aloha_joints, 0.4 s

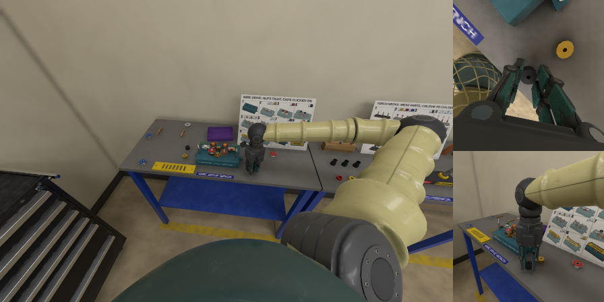R joints 127 90 36 131 -101 -78 -132, 474 -458 45, -1 0 -100, -11 -99 0, 24. Torso joints 701. Base. Head -35 45. Camera 117 -48 702, 58 -40 -71, -57 -82 0
[2.216, 1.576, 0.636, 2.281, -1.760, -1.363, -2.303, 0.22, 0.701, 0.000, 0.000, 0.000, -0.611, 0.786]

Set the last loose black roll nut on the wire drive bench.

[2.197, 1.562, 0.616, 2.272, -1.780, -1.322, -2.298, 0.17, 0.701, 0.000, 0.000, 0.000, -0.610, 0.786]
